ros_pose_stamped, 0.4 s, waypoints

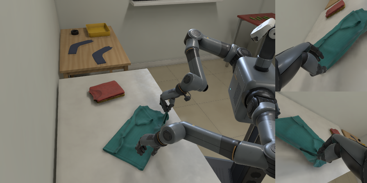R 471 90 920, 0 -2 -100, 99 -11 0, 0, tips 16 38 125, 24 50 125, 6 50 125, -13 48 121. L 526 342 860, 1 0 -100, -94 33 -1, 28, tips 17 -25 123, 25 -69 124, 6 -69 125, -15 -69 121. Base. Camera 464 999 1671, 15 -80 -58, -98 -19 2
right_pose: {position: {x: 0.4709, y: 0.0898, z: 0.9197}, orientation: {x: 0.746, y: 0.666, z: -0.006, w: 0.007}}
right_gripper: {position: 0.0000}
right_thumb: {thumb_x: 0.0163, thumb_y: 0.0378, thumb_z: 0.1245}
right_index: {index_x: 0.0237, index_y: 0.0503, index_z: 0.1249}
right_middle: {middle_x: 0.0056, middle_y: 0.0502, middle_z: 0.1255}
right_ring: {ring_x: -0.0126, ring_y: 0.0479, ring_z: 0.1212}
left_pose: {position: {x: 0.5261, y: 0.3424, z: 0.8599}, orientation: {x: -0.579, y: 0.815, z: -0.002, w: 0.002}}
left_gripper: {position: 0.0276}
left_thumb: {thumb_x: 0.0171, thumb_y: -0.0247, thumb_z: 0.1234}
left_index: {index_x: 0.0255, index_y: -0.0685, index_z: 0.1241}
left_middle: {middle_x: 0.0056, middle_y: -0.0689, middle_z: 0.1246}
left_ring: {ring_x: -0.0146, ring_y: -0.0693, ring_z: 0.1212}
base: {forward: 0.0000, left: 0.0000, turn_left: 0.000}

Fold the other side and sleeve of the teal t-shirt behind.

right_pose: {position: {x: 0.4905, y: 0.0830, z: 0.9224}, orientation: {x: 0.724, y: 0.690, z: -0.003, w: 0.005}}
right_thumb: {thumb_x: 0.0185, thumb_y: 0.0535, thumb_z: 0.1195}
right_index: {index_x: 0.0227, index_y: 0.0404, index_z: 0.1215}
right_middle: {middle_x: 0.0056, middle_y: 0.0445, middle_z: 0.1234}
right_ring: {ring_x: -0.0132, ring_y: 0.0477, ring_z: 0.1212}
left_pose: {position: {x: 0.5290, y: 0.3479, z: 0.8410}, orientation: {x: -0.579, y: 0.815, z: -0.002, w: 0.001}}
left_gripper: {position: 0.0274}
left_thumb: {thumb_x: 0.0170, thumb_y: -0.0244, thumb_z: 0.1234}
left_index: {index_x: 0.0254, index_y: -0.0684, index_z: 0.1244}
left_middle: {middle_x: 0.0056, middle_y: -0.0683, middle_z: 0.1248}
left_ring: {ring_x: -0.0142, ring_y: -0.0686, ring_z: 0.1212}
base: {forward: 0.0001, left: 0.0000, turn_left: 0.000}
